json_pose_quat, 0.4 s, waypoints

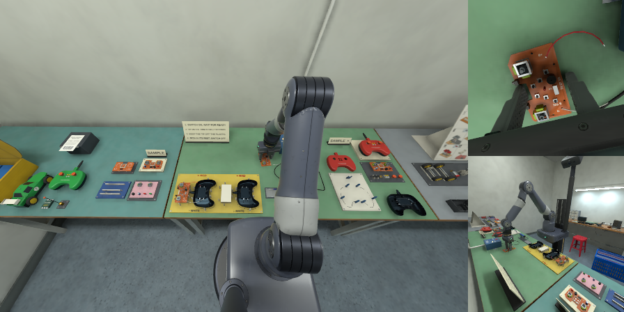R 524 -26 12, -1 0 -100, 12 -99 0, 52. Base. Head 0 54. Camera 14 154 740, 58 0 -81, 0 -100 0
{"arm": {"position": [0.524, -0.026, 0.012], "rotation": [0.002, -0.998, -0.061, 0.003], "gripper": 0.052}, "base": [0.000, 0.000, 0.000], "head": [0.002, 0.951]}

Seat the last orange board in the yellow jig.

{"arm": {"rotation": [0.002, -0.998, -0.062, 0.003], "gripper": 0.041}, "head": [0.004, 0.949]}
